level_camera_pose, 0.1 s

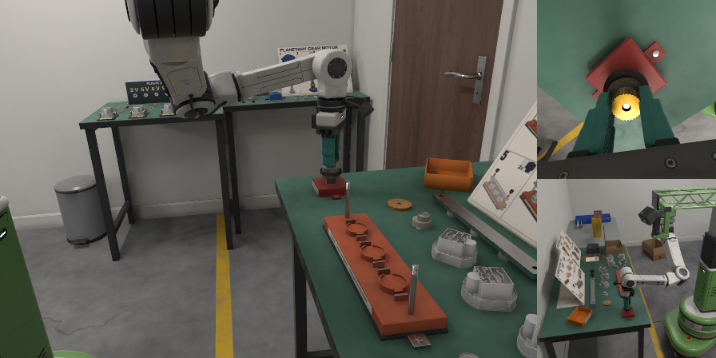R 142 326 969, 0 100 0, -41 0 -91, 29. Base. Camera 411, -2 36 93, 100 4 0
R535581492500600500459500409029 B500500500

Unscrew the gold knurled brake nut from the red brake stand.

R535581492500600500459500409040
